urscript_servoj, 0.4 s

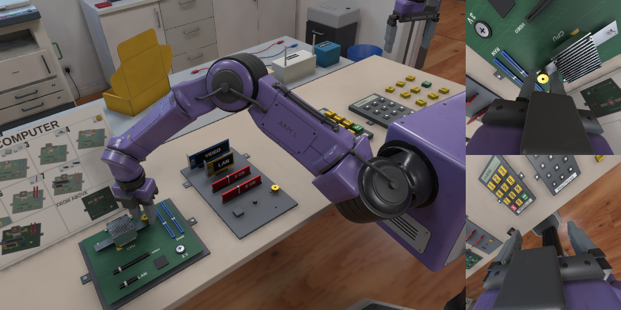R joints 155 49 52 107 91 118 -151, 421 -230 319, 0 0 -100, -39 -92 0, 94. L joints 129 21 -37 78 38 -60 102, 470 580 45, 1 0 -100, 66 75 0, 32. Torso joints 707. Base. Camera -205 612 718, 72 -32 -62, -46 -88 -8
servoj([2.7077, 0.8610, 0.9115, 1.8647, 1.5822, 2.0627, -2.6399]) # right
rq_move(0) # right
servoj([2.2459, 0.3661, -0.6429, 1.3673, 0.6698, -1.0458, 1.7789]) # left
rq_move(169) # left
set_torso([0.707])
set_base([0.000, 0.000, 0.0000])

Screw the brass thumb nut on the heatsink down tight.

servoj([2.2452, 0.3671, -0.6423, 1.3658, 0.6693, -1.0463, 1.7794]) # left
rq_move(213) # left
